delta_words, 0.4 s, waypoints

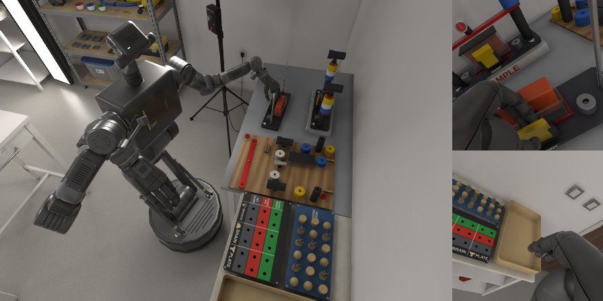R -220 676 382, 0 100 -1, 84 -1 -54, 96, tips 15 -12 123, 21 106 124, 4 106 125, -13 107 122, -28 104 102. L 209 1050 1174, -2 98 -18, -93 5 37, 15, tips 15 -32 125, 23 -61 125, 6 -63 125, -10 -40 66, -22 -39 59. Base. Camera 1126, -4 79 61, 100 5 0

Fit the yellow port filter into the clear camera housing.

R right 1 tipaway 0 L right 5 up 39 near 12 tipaway 1 cw 1 open 2t500500500i500500500m500495502r500499500l500500500
